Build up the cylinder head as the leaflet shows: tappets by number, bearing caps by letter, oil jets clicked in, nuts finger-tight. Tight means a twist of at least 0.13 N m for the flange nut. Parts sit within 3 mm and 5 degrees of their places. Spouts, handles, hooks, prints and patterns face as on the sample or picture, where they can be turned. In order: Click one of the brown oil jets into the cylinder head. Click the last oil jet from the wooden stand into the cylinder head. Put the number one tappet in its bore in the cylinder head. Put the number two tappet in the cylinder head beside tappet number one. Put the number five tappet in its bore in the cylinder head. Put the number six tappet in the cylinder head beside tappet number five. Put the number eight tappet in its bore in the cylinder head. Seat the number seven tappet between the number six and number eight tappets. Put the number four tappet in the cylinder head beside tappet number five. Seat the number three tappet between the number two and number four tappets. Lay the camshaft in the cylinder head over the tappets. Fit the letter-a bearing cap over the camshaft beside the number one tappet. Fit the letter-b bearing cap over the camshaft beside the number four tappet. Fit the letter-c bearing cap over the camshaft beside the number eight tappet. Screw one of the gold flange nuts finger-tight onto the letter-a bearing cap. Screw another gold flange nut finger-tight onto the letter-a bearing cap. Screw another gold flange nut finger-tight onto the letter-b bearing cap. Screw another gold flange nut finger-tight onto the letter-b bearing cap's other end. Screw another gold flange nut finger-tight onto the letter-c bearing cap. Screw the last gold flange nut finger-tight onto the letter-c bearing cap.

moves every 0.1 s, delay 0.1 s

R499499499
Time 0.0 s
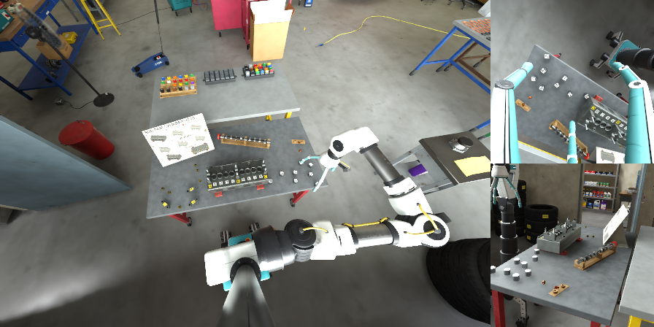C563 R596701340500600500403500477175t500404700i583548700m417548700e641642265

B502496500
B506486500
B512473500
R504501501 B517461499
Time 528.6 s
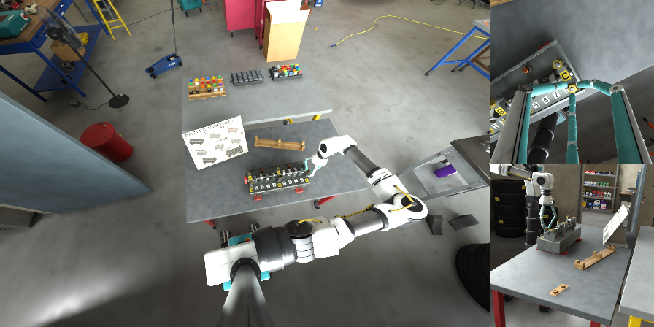C563 R603738360500600500566500425024t500482700i516509699m484509699e639648280

R499498499
R499499499500499500500t500505500i497498500m504497500
R499499499500496500500
Rt500505500i497498500m504498500
Rt500505500i496498500m504498500
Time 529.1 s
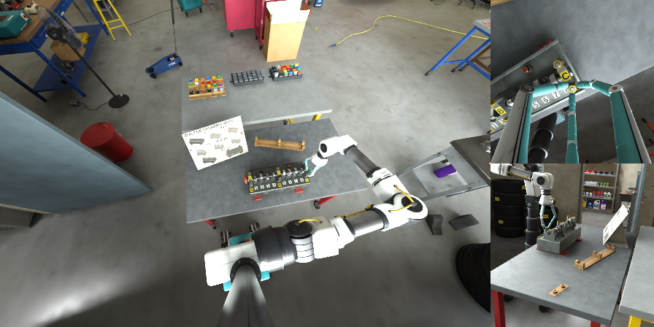C563 R603738360500600500567500426018t500485700i514508699m487507699e639648280

R499498498500500500500t500501500m501500500
R499498498500502500500i496498501
R499499498500507500500t500507497i493496497m509495496
R499499498500514500500t500514495i486492494m517490493e501504499
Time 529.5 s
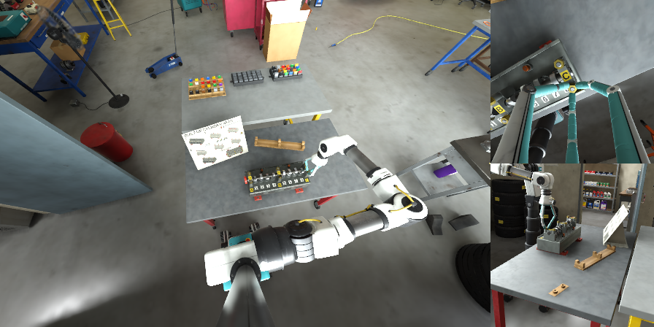C563 R603738360500600500568500427015t500486700i512507700m488507700e639647280

R499499499500525500500t500515495i485492493
R499498499500538500500
R499499499500548500500m514490494
R499499498500553500500
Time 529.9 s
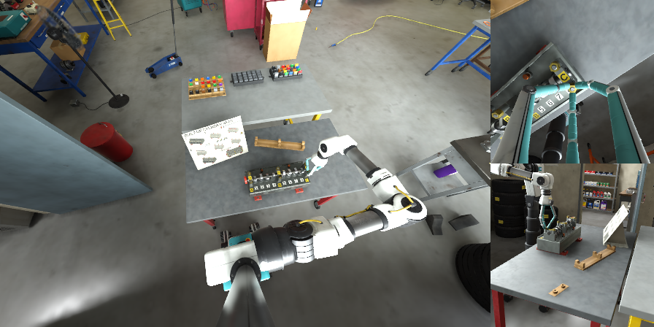C563 R603738360500600500549500413012t500488699i512506699m490507699e639648280

R499499498500553500500
R499499498500549500500
R499499498500543500500
R499499498500536500500t500515495i482492492m516488493
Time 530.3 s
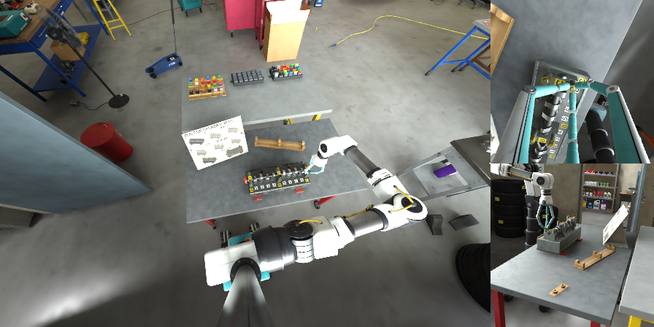C563 R603738360500600500492500400012t500488699i512506699m490507699e639648280

R499499498500531500500t500517494i480490491m518487492
R499499498500528500500t500518493i478489490m520485491
R499499498500526500500i478490490
R499498498500526500500m519485491
